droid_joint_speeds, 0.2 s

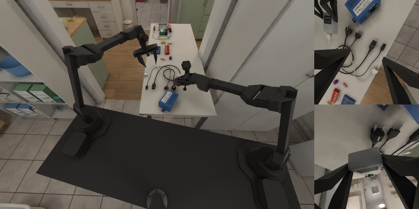R joints 54 35 78 -33 35 50, 476 -13 100, 59 28 -76, -42 91 0, 49. L joints 25 23 69 17 84 42, 474 207 213, -5 -30 -95, -32 91 -27, 66. Camera -138 16 694, 54 13 -83, 23 -97 0

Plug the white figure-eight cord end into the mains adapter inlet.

[-0.26, -0.04, 0.30, -0.04, -0.34, -0.11, 0.32, 0.00, 0.00, 0.00, 0.00, 0.00, 0.00, 0.01]
